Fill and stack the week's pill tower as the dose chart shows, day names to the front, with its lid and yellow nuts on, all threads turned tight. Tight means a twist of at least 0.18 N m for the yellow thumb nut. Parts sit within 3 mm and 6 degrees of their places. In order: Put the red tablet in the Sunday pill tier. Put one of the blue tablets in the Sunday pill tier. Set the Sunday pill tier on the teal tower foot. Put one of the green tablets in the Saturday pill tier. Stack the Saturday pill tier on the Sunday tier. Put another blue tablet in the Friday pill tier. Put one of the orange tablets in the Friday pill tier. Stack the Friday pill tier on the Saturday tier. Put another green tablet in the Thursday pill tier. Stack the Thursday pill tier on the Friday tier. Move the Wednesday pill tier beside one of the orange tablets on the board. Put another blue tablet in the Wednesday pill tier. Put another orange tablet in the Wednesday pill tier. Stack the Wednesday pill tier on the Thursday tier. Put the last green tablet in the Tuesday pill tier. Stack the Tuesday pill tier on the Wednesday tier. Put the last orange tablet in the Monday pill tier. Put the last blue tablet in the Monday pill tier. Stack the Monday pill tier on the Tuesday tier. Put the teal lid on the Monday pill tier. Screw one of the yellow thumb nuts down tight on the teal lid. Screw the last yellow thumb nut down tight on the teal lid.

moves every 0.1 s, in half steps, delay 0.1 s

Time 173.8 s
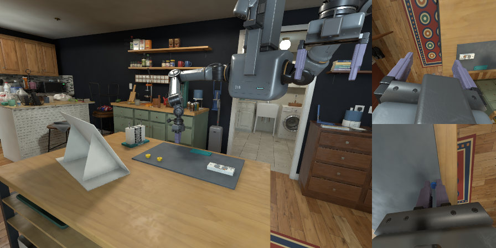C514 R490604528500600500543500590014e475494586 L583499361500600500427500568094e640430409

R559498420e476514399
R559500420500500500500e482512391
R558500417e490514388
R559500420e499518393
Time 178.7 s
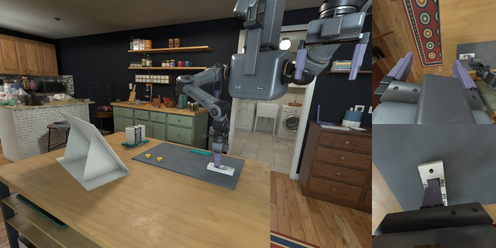C514 R544606453500600500543500590000e496507501 L583499361500600500427500568094e640430409

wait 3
R500498500
R500498500499500497500
R503498499496500494500
R503498499495500488500
R505498498492500480500
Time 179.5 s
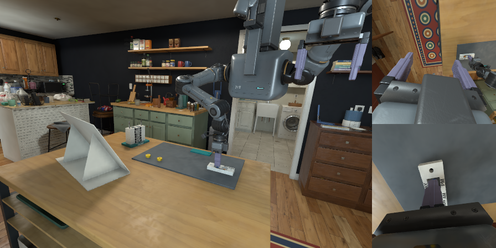C514 R544606453504600498543500590000e494508504 L583499361500600500427500568094e640430409

R505498498489500477500
R505496498488500474500
R508496497488500474500
R506496496488500474500
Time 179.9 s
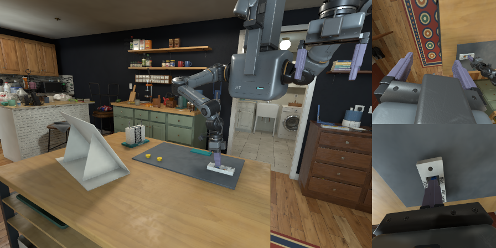C514 R545605453521597490543500590000e487511514 L583499361500600500427500568094e640430409

R505496498489500477500
R503496499491502482500
R501498498493502488500
R500504500497500492500
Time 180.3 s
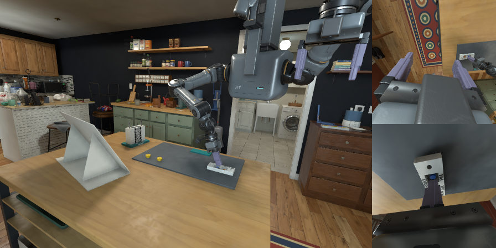C514 R546604452536592482544500590000e483513523 L583499361500600500427500568094e640430409

R501512503
R500514500
R500512500
R500508500
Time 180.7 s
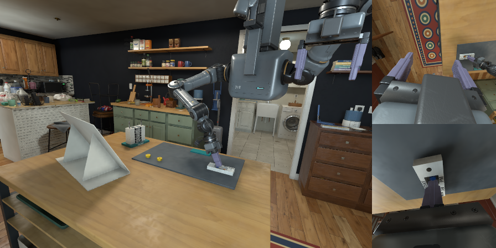C514 R546607452538591482544500590000e483515523 L583499361500600500427500568094e640430409

hold
R497504501
R496504500
hold
